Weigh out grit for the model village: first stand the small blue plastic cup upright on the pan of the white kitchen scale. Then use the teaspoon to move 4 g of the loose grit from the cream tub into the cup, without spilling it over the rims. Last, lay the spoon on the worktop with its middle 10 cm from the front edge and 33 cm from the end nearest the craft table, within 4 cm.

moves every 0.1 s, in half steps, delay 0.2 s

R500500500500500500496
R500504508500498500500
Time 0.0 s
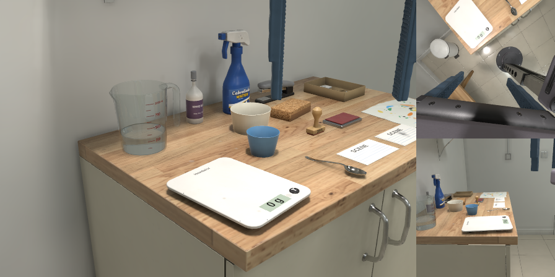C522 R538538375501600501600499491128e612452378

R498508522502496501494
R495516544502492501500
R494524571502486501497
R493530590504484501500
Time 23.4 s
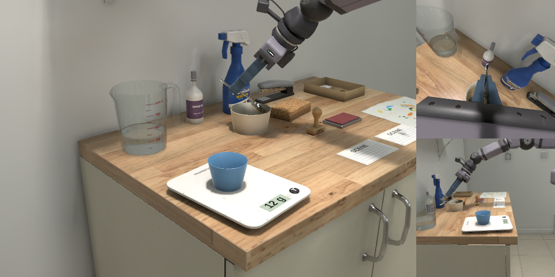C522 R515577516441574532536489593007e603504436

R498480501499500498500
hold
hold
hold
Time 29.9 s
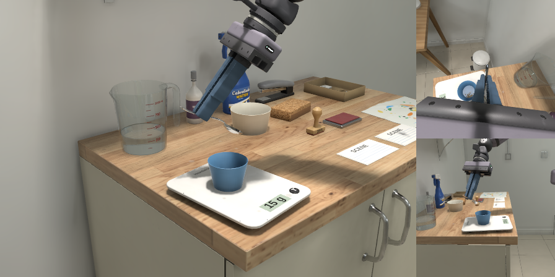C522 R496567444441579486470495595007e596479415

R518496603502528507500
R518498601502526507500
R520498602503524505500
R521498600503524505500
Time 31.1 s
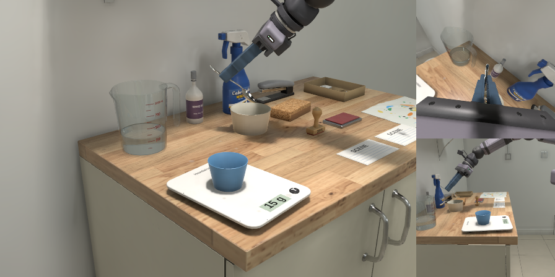C522 R509567508433569527528490595007e603493433

R505506524501508502500
R503502511
hold
hold
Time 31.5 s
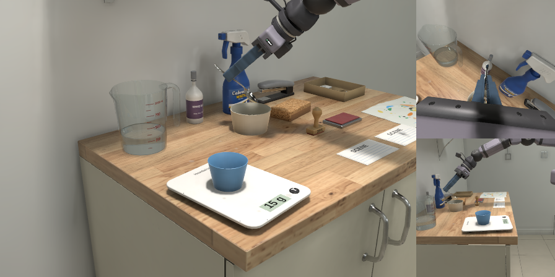C522 R511569517434567534537490592007e604499435

hold
hold
R496506501499498504500
R493514502498496508500
R491526504499494512500
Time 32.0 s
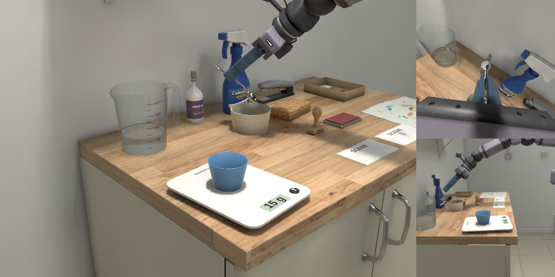C522 R511569517434567535538490592007e604499435

R486530504499494518500
R491534504500492523500
R497530503500490523500
R504528501499492518500
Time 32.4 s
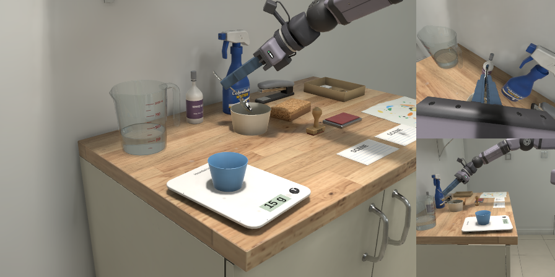C522 R509575518426560530535495594007e605506438

R509526498500494513500
R509520496499496504500
R512516495498500493500
R514510496498502487500
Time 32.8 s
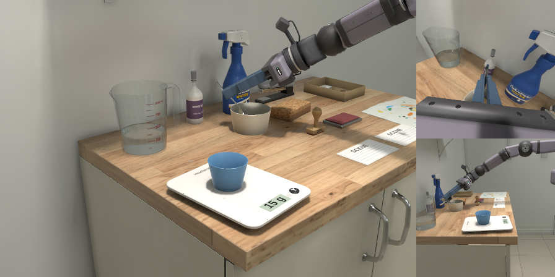C522 R510581518418551526530499596007e607514441

R514508494498502485500
R514510494498502485500
R514508496498504485500
R514506496498504485500
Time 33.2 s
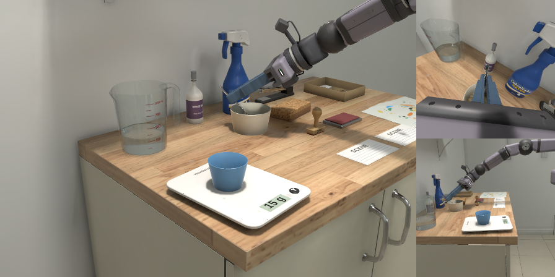C522 R513583517422557526530498595007e607512441

R509500496498504485500
R505494497499504483500
R500488500501506484500
R498480499502506486500
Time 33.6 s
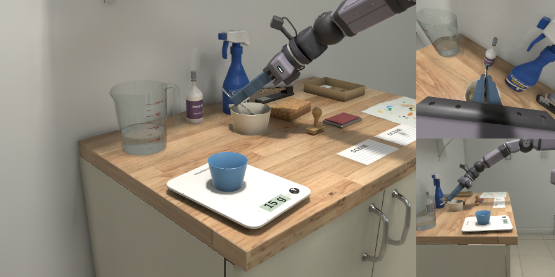C522 R515584516431567527533496594007e606508439

R498478499503506488500
R499474502503504490500
R498470501500502492500
R496468501500502494500
